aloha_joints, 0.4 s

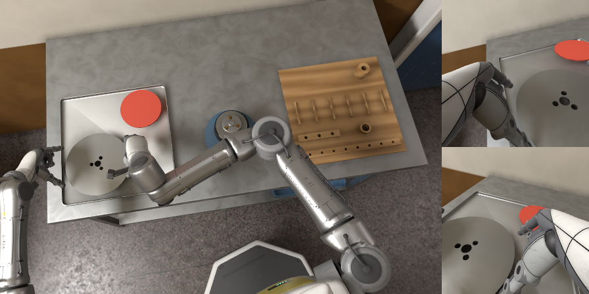R joints 88 16 -78 92 44 -83 128, 677 194 60, 14 40 -91, 93 -37 -2, 74, tips 9 -10 133, 16 112 134, 6 47 80, -11 44 71. L joints 62 70 -51 80 105 -57 11, 741 389 59, -12 -40 -91, -97 25 2, 74, tips 9 10 133, 16 -112 134, 7 -47 80, -10 -43 71. Torso joints 543. Base. Camera 261 50 1138, 27 -12 -95, -45 -89 -2
[1.075, 1.229, -0.889, 1.395, 1.834, -0.987, 0.187, 0.71, 0.009, 0.010, 0.133, 0.016, -0.112, 0.134, 0.007, -0.047, 0.080, -0.010, -0.043, 0.071, 1.529, 0.279, -1.366, 1.606, 0.764, -1.442, 2.241, 0.71, 0.009, -0.010, 0.133, 0.016, 0.112, 0.134, 0.006, 0.047, 0.080, -0.011, 0.044, 0.071, 0.543, 0.000, 0.000, 0.000]

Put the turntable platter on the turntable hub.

[1.057, 1.223, -0.890, 1.398, 1.827, -0.970, 0.183, 0.71, 0.008, 0.009, 0.134, 0.016, -0.112, 0.134, 0.007, -0.047, 0.081, -0.011, -0.043, 0.072, 1.511, 0.275, -1.378, 1.605, 0.744, -1.434, 2.245, 0.71, 0.009, -0.010, 0.133, 0.016, 0.112, 0.134, 0.006, 0.047, 0.080, -0.011, 0.044, 0.070, 0.543, 0.000, 0.000, 0.000]
